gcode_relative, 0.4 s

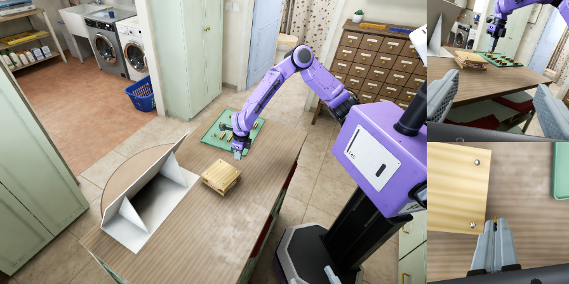R 520 -250 115, 0 -7 -100, -56 -83 6, 2. L 467 285 162, 8 -100 6, -99 -7 13, 94. Base. Camera 771 449 868, -14 -73 -67, -98 20 -1

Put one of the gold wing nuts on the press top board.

T1 G91 G1 X8.9 Y25.8 Z-6.3 A2.6 B-0.1 C21.0 S0.0
